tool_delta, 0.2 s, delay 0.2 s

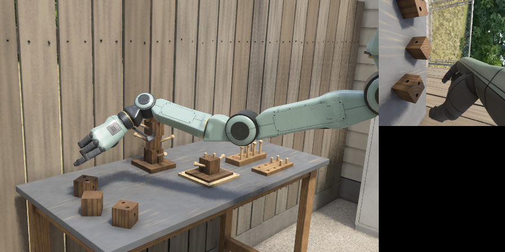R -321 437 1264, -71 67 21, -29 0 -96, 50, tips 19 9 149, 19 104 150, 8 52 89, -13 49 80. Camera 569, 1 24 97, 100 -4 0

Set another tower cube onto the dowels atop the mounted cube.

R526500524500500500501i500500500m500500500r500500499
